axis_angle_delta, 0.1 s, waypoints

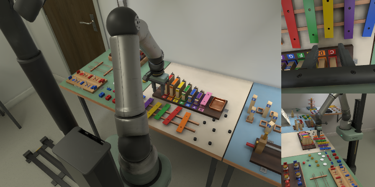R 452 152 112, 1 0 -100, 5 100 0, 42. Base. Camera -235 -284 810, 59 48 -65, 55 -83 -12

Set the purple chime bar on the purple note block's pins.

position: -3.2 5.7 -3.4; rotation: 0.13 0.24 0.96 1.5
base: 0.0 0.0 0.0
